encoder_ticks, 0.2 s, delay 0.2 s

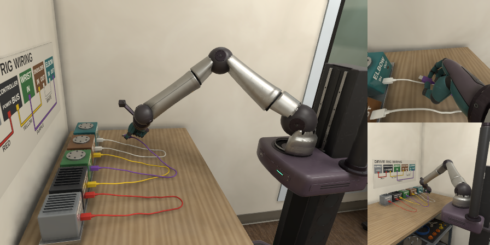R joints 42 62 34 76 86 -61 -18, 629 -365 883, 48 -25 -84, -46 -89 0, 4, tips 19 33 107, 18 59 109, 7 44 64, -10 41 58, -21 38 54. Torso joints 681. Base. Camera 651 678 1380, -24 -90 -37, -97 23 7
2526,2753,2430,2911,3024,1355,1839,4,19,33,107,18,59,109,7,44,64,-10,41,58,-21,38,54,681,0,0,2048

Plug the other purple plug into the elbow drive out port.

2618,2856,2452,2716,2994,1661,1455,0,21,56,91,24,35,91,7,44,64,-10,41,57,-20,38,54,681,0,0,2048
